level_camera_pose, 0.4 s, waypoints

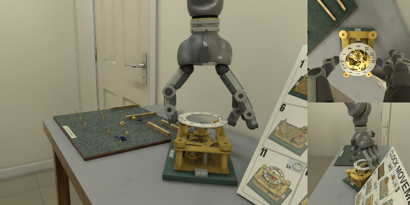R 111 155 552, 4 100 2, 98 -3 -19, 105, tips 0 -67 176, 30 95 176, 0 61 178, -30 98 175. Base. Camera 267, 0 22 97, 100 -1 0
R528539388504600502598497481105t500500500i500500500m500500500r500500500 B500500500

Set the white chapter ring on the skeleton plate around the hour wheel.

R528544388504600502598497481091t500506501i500501499m500490500 B500500499
